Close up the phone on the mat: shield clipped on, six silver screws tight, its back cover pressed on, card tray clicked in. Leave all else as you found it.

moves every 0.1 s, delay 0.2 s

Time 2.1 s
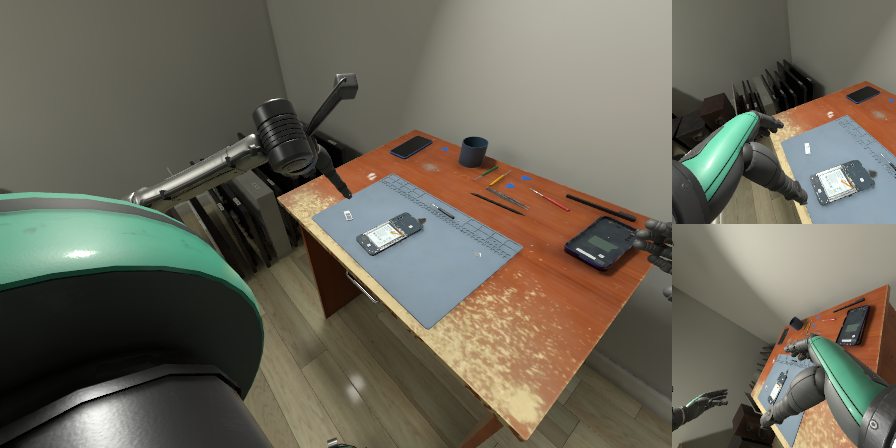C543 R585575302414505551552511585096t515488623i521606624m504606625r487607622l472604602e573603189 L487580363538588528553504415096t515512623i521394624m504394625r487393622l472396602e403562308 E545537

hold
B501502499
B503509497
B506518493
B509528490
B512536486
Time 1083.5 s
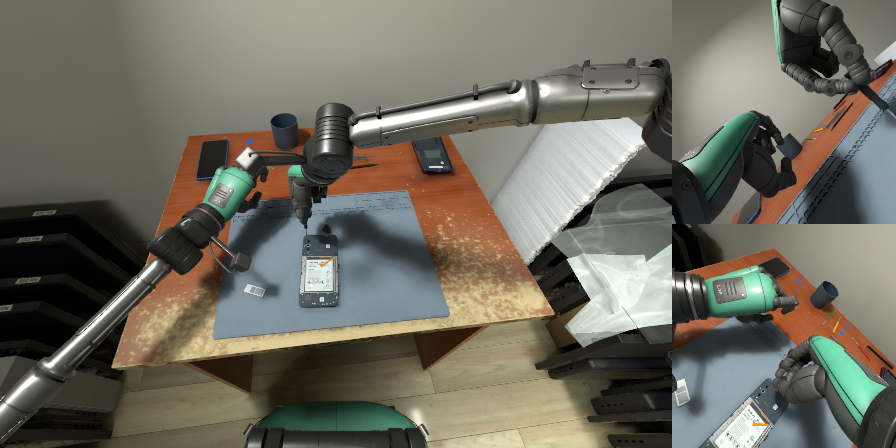C552 R486600332493597479472519594000t517538624i521550622m504548619r491533567l481534562e574519296 L463605355525564573463576446010t517471607i518435608m507456574r490459565l479460559e403586234 E500544

R501501500500519500500
R500501500500519500500
R500500500500519499500
R500500500499519499500
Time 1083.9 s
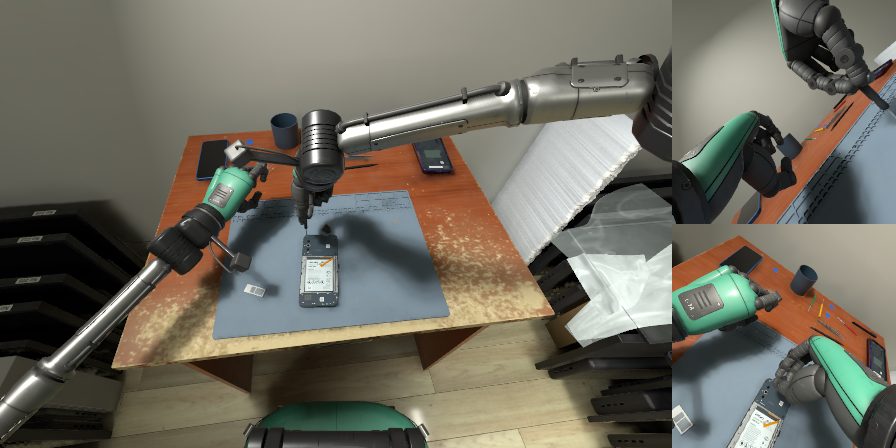C552 R487600332487598482501518598000t517538624i521550622m504548619r491533567l481534562e571519297 L463605355525564573463576446010t517471607i518435608m507456574r490459565l479460559e403586234 E500544

R500501500499519500500e488499502
R501501500500519500500
R501501499500516500500
R500500499500513500500
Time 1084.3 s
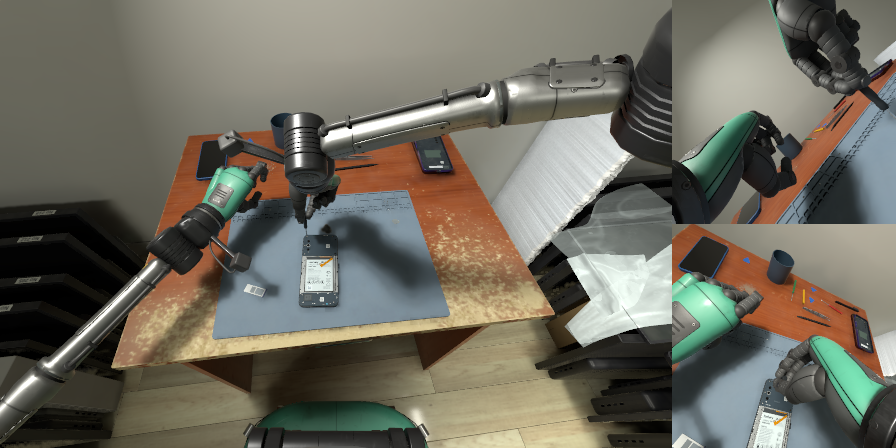C552 R486600332484597485523519595000t517538624i521550622m504548619r491533567l481534562e567518297 L463605355525564573463576446010t517471607i518435608m507456574r490459565l479460559e403586234 E500544

hold
R500501500
hold
hold
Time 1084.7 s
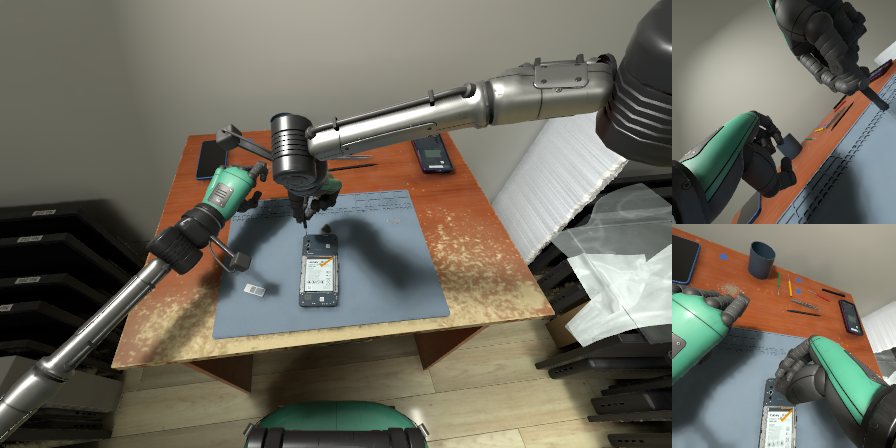C552 R486599332482597487534519592000t517538624i521550622m504548619r491533567l481534562e565519298 L463604355525564573463576446010t517471607i518435608m507456574r490459565l479460559e403586234 E500544

R500499500499501500500
R500498501
R500497501499498500500
R500497500500492500500
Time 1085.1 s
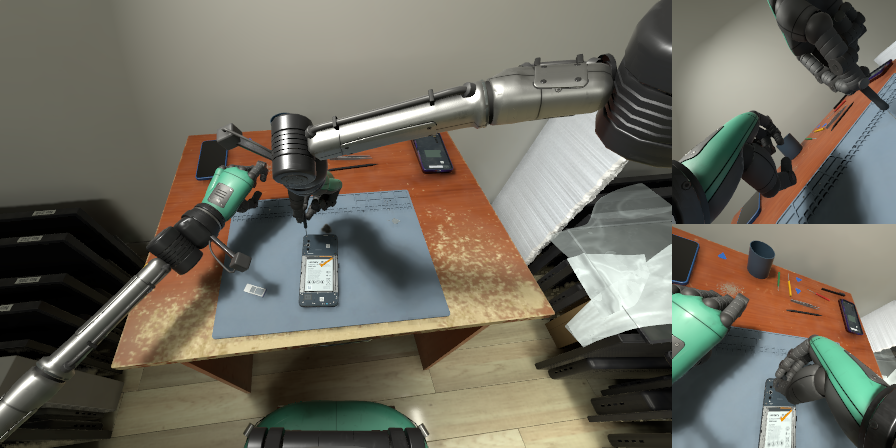C552 R486599333482597486535519592000t517538624i521550622m504548619r491533567l481534562e565519298 L463605355525564573463576446010t517471607i518435608m507456574r490459565l479460559e403586234 E500544

R500497500500481500500
R499499500500469500500e516497497
R499499500500457500500
R498500499500448500500e520501496
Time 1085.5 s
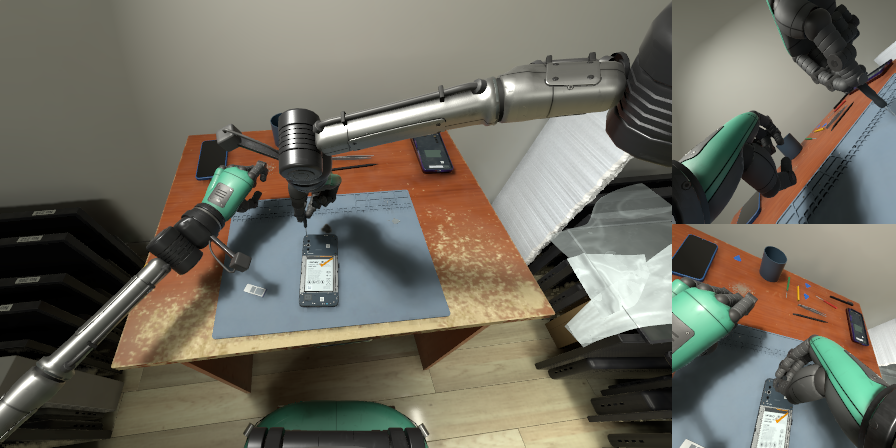C553 R487599332486597482512520597000t517538624i521550622m504548619r491533567l481534562e569518297 L463604355525564573463576446010t517471607i518435608m507456574r490459565l479460559e403585234 E500544

R499500498500446501500
R499500499501447501500
R499499499501449501500
R498500499500450501500e500517501
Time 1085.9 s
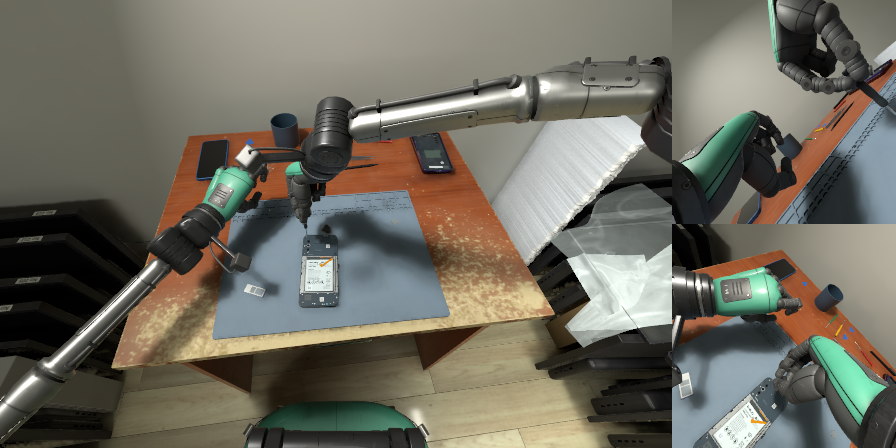C552 R486599332503597477438520576000t517538624i521550622m504548619r491533567l481534562e576521296 L463605355525564573463576446010t517471607i518435608m507456574r490459565l479460559e403586234 E500544

R499500499500450501500
R499500499501449501500
R500500498501447501500
R500500498500444500500e471518504
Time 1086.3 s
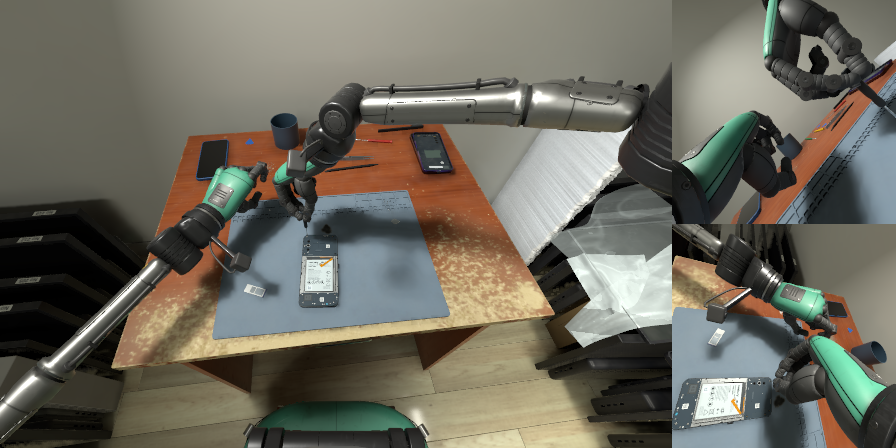C552 R486599332515597483406519528000t517538624i521550622m504548619r491533567l481534562e574529296 L463605355525564573463576446010t517471607i518435608m507456574r490459565l479460559e403586234 E500544

R501500497500442500500
R500500498501441501500
R501500498501441501500e455504502
R501500498501441500500
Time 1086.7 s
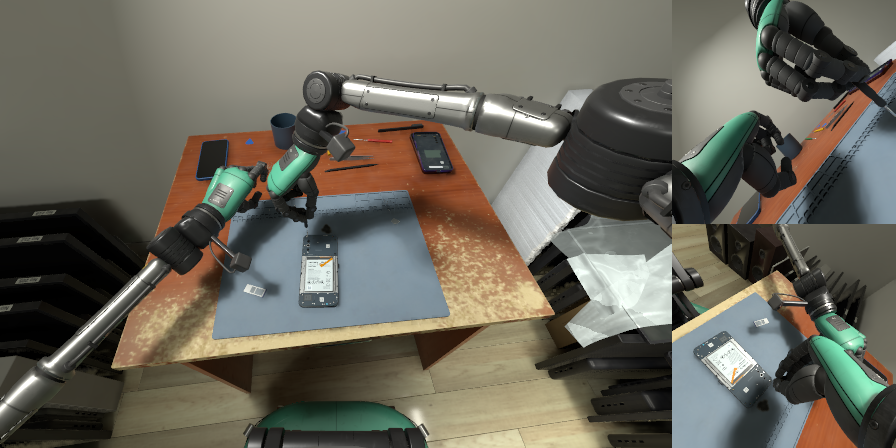C552 R487599331522598498414519453000t517538624i521550622m504548619r491533567l481534562e561535298 L463605355525564573463576446010t517471607i518435608m507456574r490459565l479460559e403586234 E500544

R502499499501443500500
R502499499500451500500
R502500500501463500500e476495497
R502501501501481499500
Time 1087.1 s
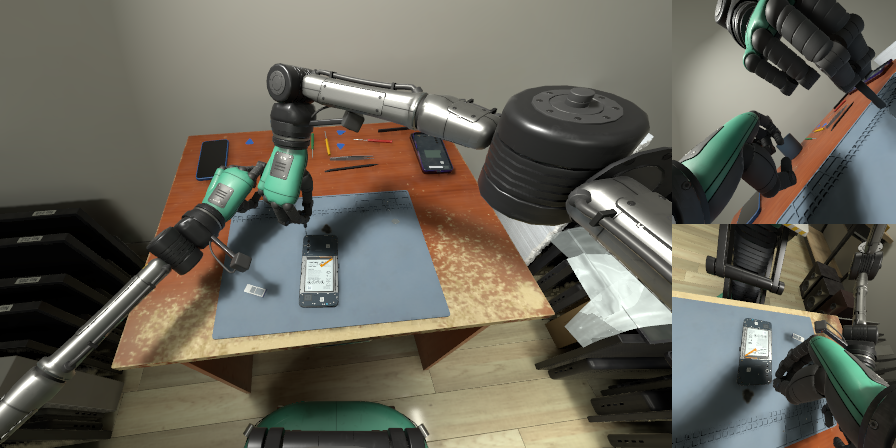C552 R487599332516598513470518406000t517538624i521550622m504548619r491533567l481534562e545536297 L463605355525564573463576446010t517471607i518435608m507456574r490459565l479460559e403586234 E500544

R501501501501496499500
R500501500500504499500
R500501500500506500500
R500500500500505500500
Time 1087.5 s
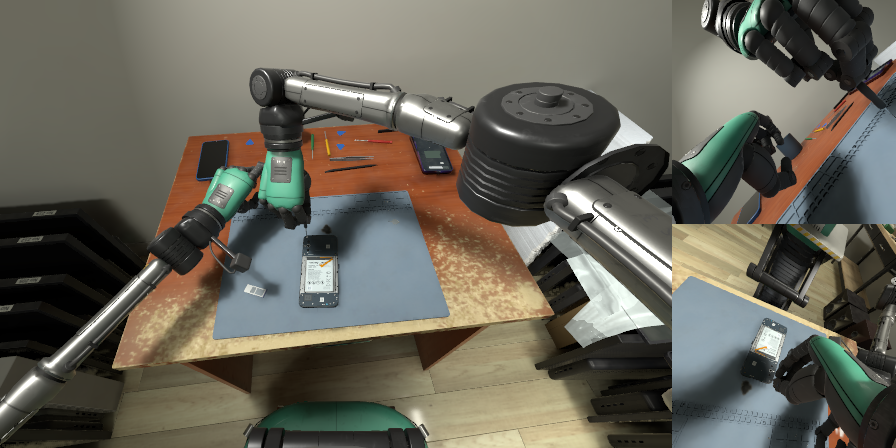C552 R487599332514598516484519403000t517538624i521550622m504548619r491533567l481534562e542535297 L463605356525564573463576446010t517471607i518435608m507456574r490459565l479460559e403586234 E500544

hold
hold
R500500499500502500500
R500500499500503500500
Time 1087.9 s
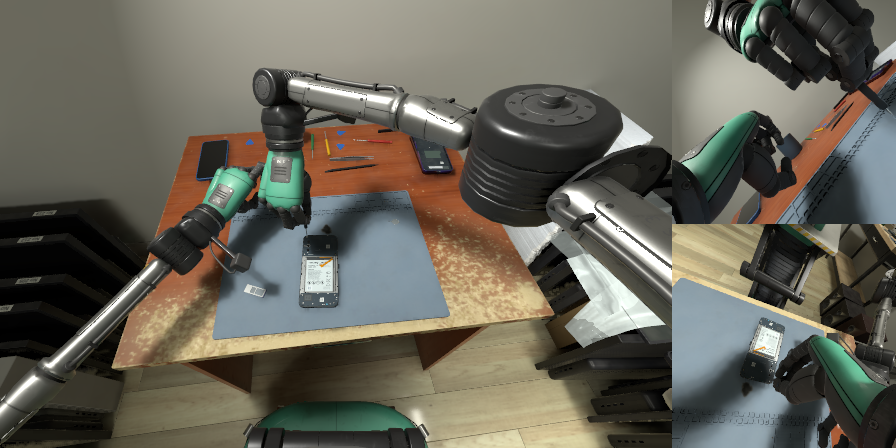C552 R487599332515598516480518404000t517538624i521550622m504548619r491533567l481534562e543535297 L463605355525564573463576446010t517471607i518435608m507456574r490459565l479460559e403586234 E500544

hold
R500499500500501500500
hold
hold
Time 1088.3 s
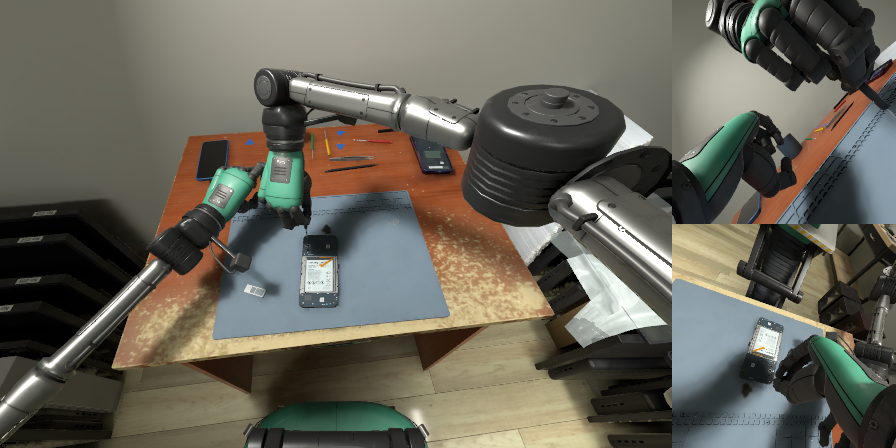C552 R487599332516598515477518404000t517538624i521550622m504548619r491533567l481534562e543535297 L463605356525564573463576446010t517471607i518435608m507456574r490459565l479460559e403586234 E500544

R500500499
hold
R500501500
hold
hold
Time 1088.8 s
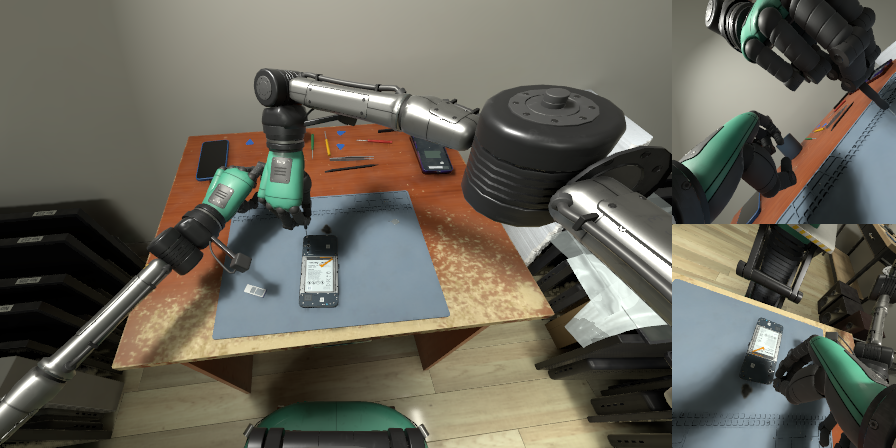C552 R487600332516598515477518404000t517538624i521550622m504548619r491533567l481534562e543535297 L463605356525564573463576446010t517471607i518435608m507456574r490459565l479460559e403586234 E500544

hold
R500499500
R500498500
R500498500500501500500
R500499500500502500500
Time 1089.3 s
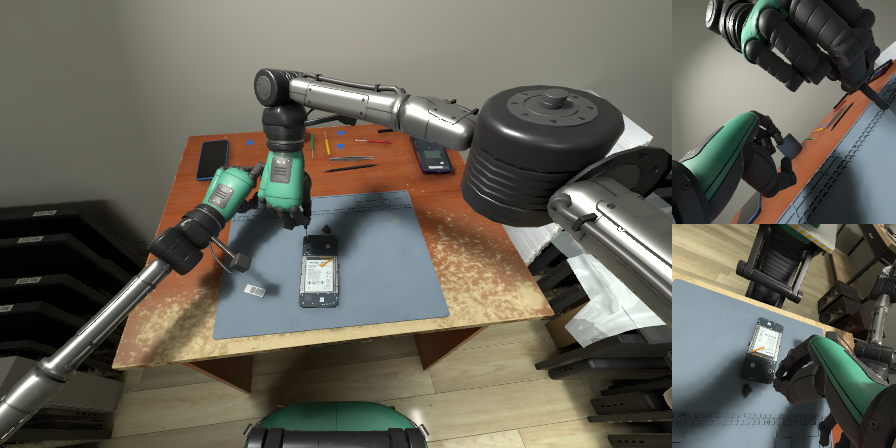C552 R487599332516598515477518404000t517538624i521550622m504548619r491533567l481534562e543535297 L463605356525564573463576446010t517471607i518435608m507456574r490459565l479460559e403586234 E500544

R500500500500504500500
R500501500500504500500
R500500500500503500500
hold
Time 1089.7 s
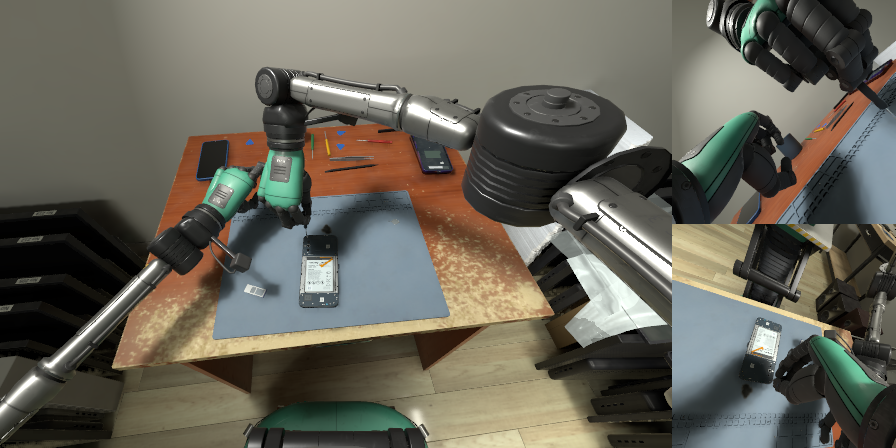C552 R487599332516598514473518405000t517538624i521550622m504548619r491533567l481534562e544535297 L463605356525564573463576446010t517471607i518435608m507456574r490459565l479460559e403586234 E500544

hold
hold
R500500500500502500500
R500500500500504500500
hold
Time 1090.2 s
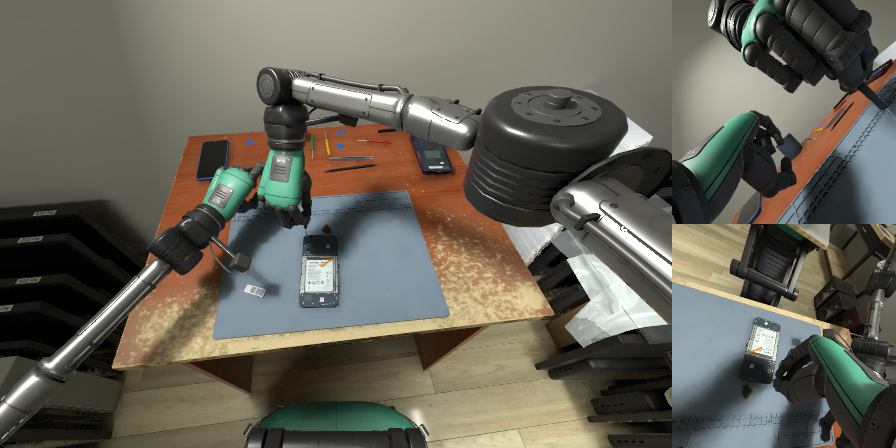C552 R487599332517598514470518406000t517538624i521550622m504548619r491533567l481534562e544535297 L463605356525564573463576446010t517471607i518435608m507456574r490459565l479460559e403586234 E500544

hold
R500500499500502500500
R500500500500503500500
R500499500500503500500
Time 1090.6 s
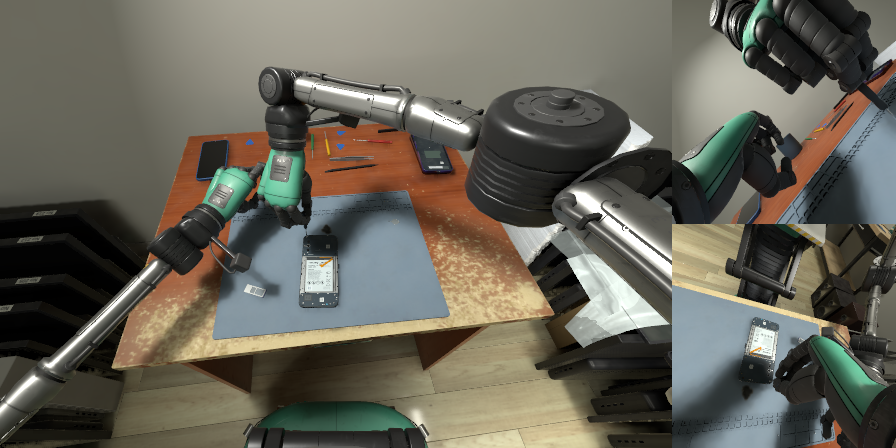C552 R487599332517598513468518407000t517538624i521550622m504548619r491533567l481534562e545536297 L463605356525564573463576446010t517471607i518435608m507456574r490459565l479460559e403586234 E500544

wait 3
R500500500
R500501500
hold
R501501499e502506500
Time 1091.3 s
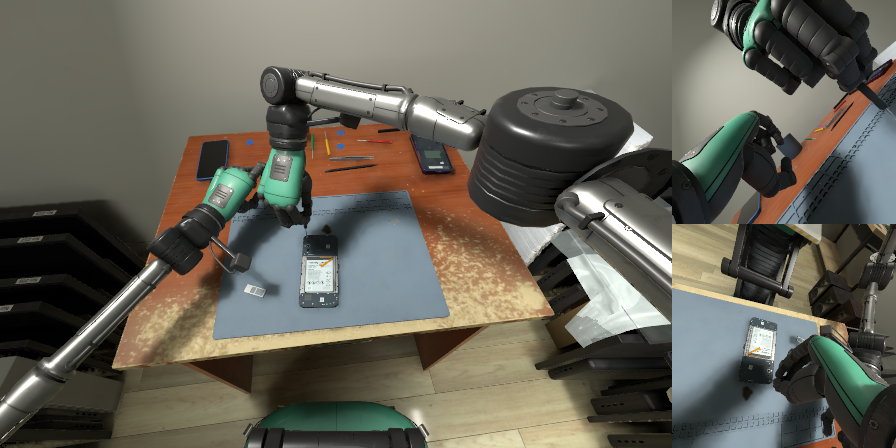C552 R487599332517598513465518408000t517538624i521550622m504548619r491533567l481534562e545536297 L463605356525564573463576446010t517471607i518435608m507456574r490459565l479460559e403586234 E500544

hold
hold
hold
hold
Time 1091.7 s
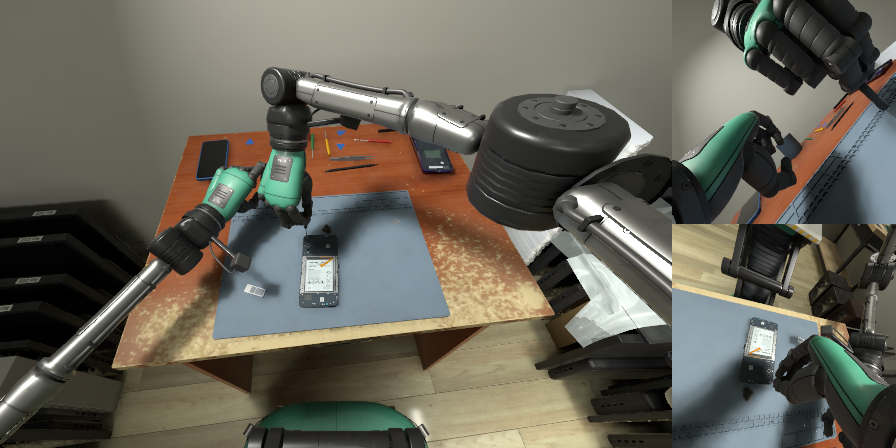C552 R487600332517598513466518408000t517538624i521550622m504547619r491533567l481534562e546537297 L463605355525564573463576446010t517471607i518435608m507456574r490459565l479460559e403586234 E500544

R500499500
hold
R500499500500501500500
R500499500500502500500
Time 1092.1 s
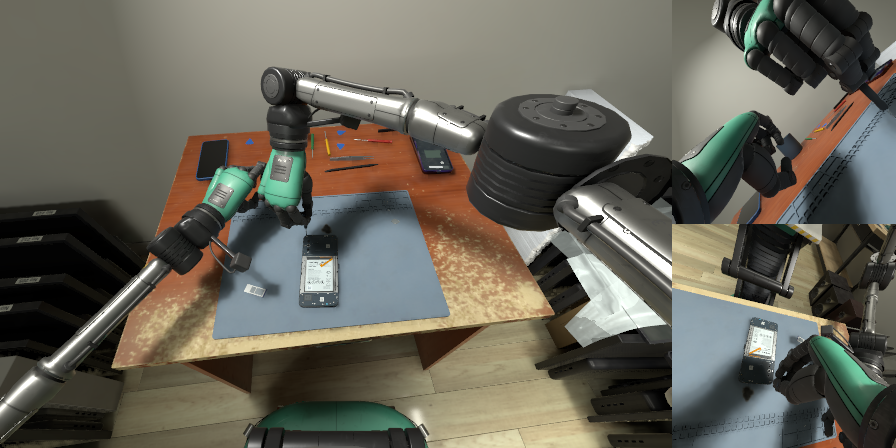C552 R487599332517598513465518408000t517538624i521550622m504548619r491533567l481534562e546537297 L463605356525564573463576446010t517471607i518435608m507456574r490459565l479460559e403586234 E500544

R499499500500504500500
R499499500500504500500
R500500500
R501500500500501500500
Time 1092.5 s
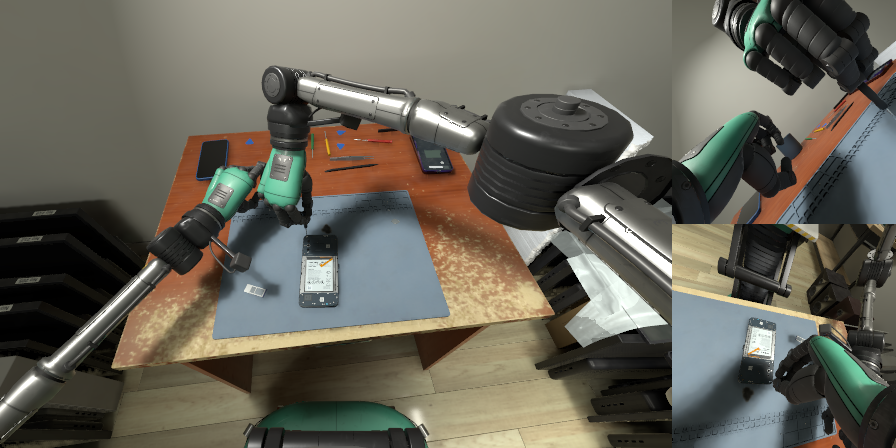C552 R487599332518598512461518410000t517538624i521550622m504548619r491533567l481534562e546537297 L463605355525564573463576446010t517471607i518435608m507456574r490459565l479460559e403586234 E500544

hold
hold
hold
R500500499500502500500
R499500499500504500500
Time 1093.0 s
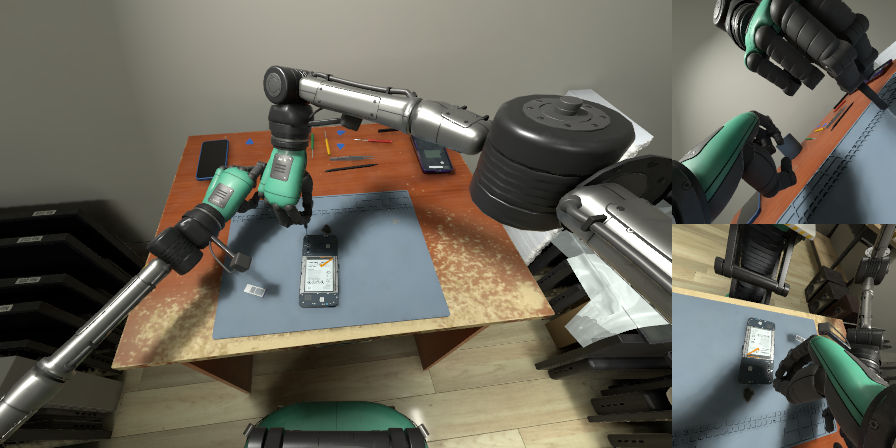C552 R487599332518598512461518410000t517538624i521550622m504548619r491533567l481534562e546537297 L463605355525564573463576446010t517471607i518435608m507456574r490459565l479460559e403586234 E500544

hold
R500499499
hold
hold
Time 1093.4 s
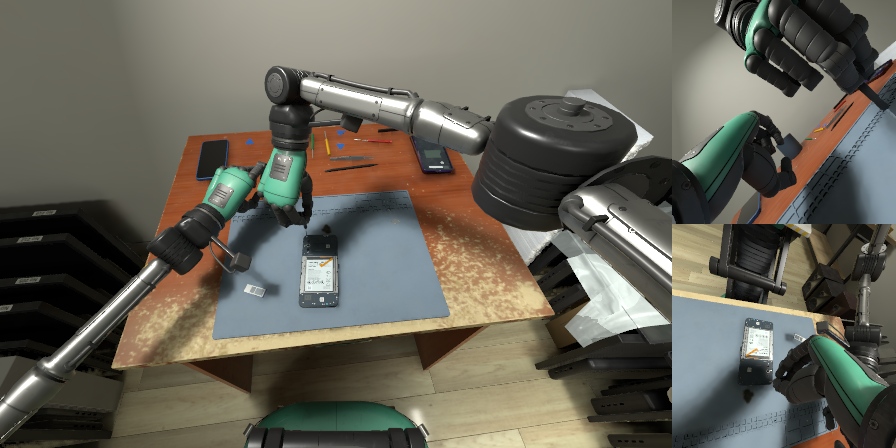C552 R487599331519598511458518411000t517538624i521550622m504548619r491533567l481534562e547537297 L463605355525564573463576446010t517471607i518435608m507456574r490459565l479460559e403586234 E500544

hold
R500500500500502500500
R500500500500504500500
hold
hold
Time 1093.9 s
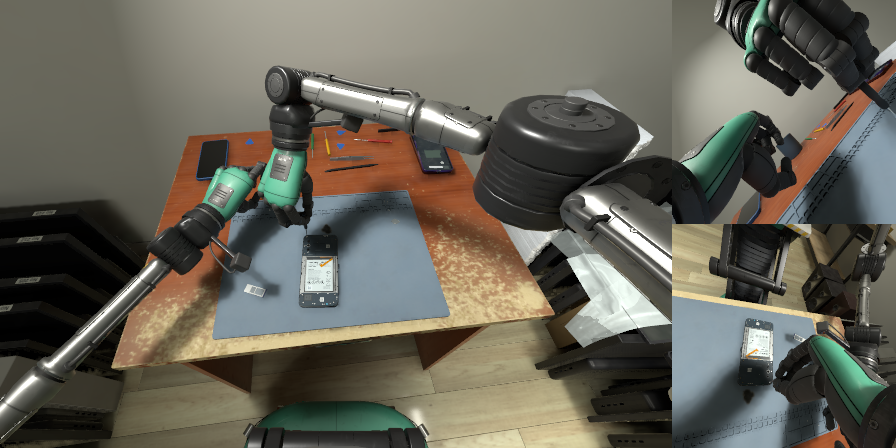C552 R487599331519598511456518412000t517538624i521550622m504548619r491533567l481534562e548537297 L463605355525564573463576446010t517471607i518435608m507456574r490459565l479460559e403586234 E500544

R500500500
R500501500
hold
hold
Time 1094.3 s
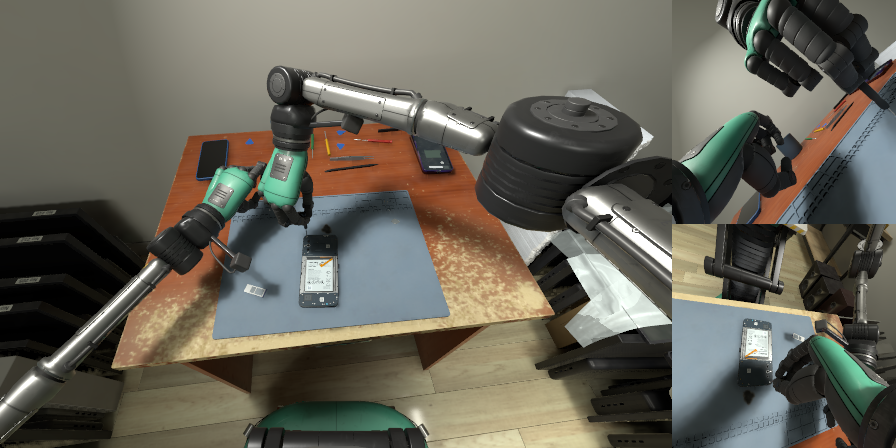C552 R487599331519598511454518413000t517538624i521550622m504548619r491533567l481534562e548538297 L463605355525564573463576446010t517471607i518435608m507456574r490459565l479460559e403586234 E500544

hold
R500501500
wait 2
R500501500500504500500
R500501500500508500500
